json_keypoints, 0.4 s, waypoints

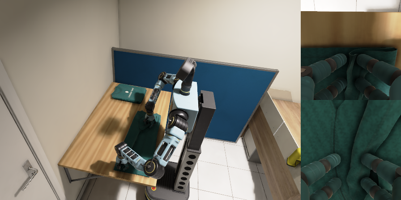R 275 -179 29, -6 3 -100, 92 -39 -6, 26, tips 19 -21 131, 19 21 131, -19 22 131, -19 -22 131. L 394 284 28, -4 0 -100, 100 -1 -4, 12, tips 18 15 130, 19 -13 130, -19 -13 130, -19 14 130. Base. Camera 166 992 1259, 8 -78 -62, -98 -17 8
{"right": {"points": [282.3, -181.9, 148.8, 254.1, -170.0, 30.5, 296.2, -187.6, 27.5], "thumb": [18.6, -20.9, 131.0], "index": [18.6, 21.0, 130.8], "middle": [-18.6, 21.6, 131.0], "ring": [-18.6, -21.6, 130.7]}, "left": {"points": [398.9, 283.6, 148.3, 410.2, 283.3, 27.8, 378.2, 283.8, 29.0], "thumb": [18.3, 14.9, 130.4], "index": [18.6, -13.3, 130.5], "middle": [-18.6, -13.5, 130.3], "ring": [-18.6, 14.0, 130.2]}, "base": [0.0, 0.0, 0.000]}

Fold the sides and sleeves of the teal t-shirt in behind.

{"right": {"points": [246.0, -172.6, 146.6, 214.3, -159.1, 29.4, 256.1, -176.7, 24.9], "thumb": [18.4, -21.3, 130.8], "index": [18.6, 21.4, 130.7], "middle": [-18.6, 20.6, 131.0], "ring": [-18.6, -21.7, 130.6]}, "left": {"points": [370.7, 284.4, 147.9, 375.8, 284.3, 26.9, 343.2, 284.7, 30.0], "thumb": [18.3, 14.3, 130.2], "index": [18.6, -14.0, 130.4], "middle": [-18.6, -12.9, 130.4], "ring": [-18.6, 13.4, 130.3]}, "base": [0.1, 0.0, 0.000]}
